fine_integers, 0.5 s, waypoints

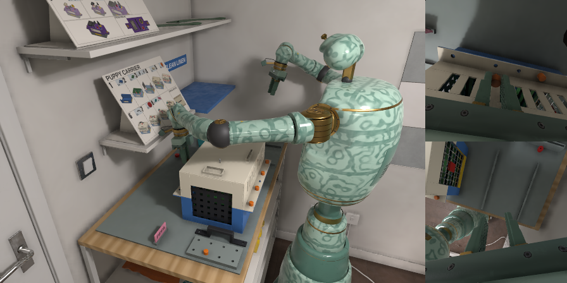R 444 -182 1277, 16 19 -97, 77 -64 0, 31. L 518 387 1096, -11 -3 -99, 35 -94 -1, 16. Base. Camera -286 1127 1728, 59 -67 -45, -76 -65 -1
44360,-18214,127745,-27323,-12782,-3480,3053,51812,38666,109635,30757,5643,-1845,1644,0,0,0

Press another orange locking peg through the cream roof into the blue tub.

44358,-18189,127753,-27326,-12783,-3478,3053,50611,38350,104378,30749,5633,-1831,42,-5,-6,-1
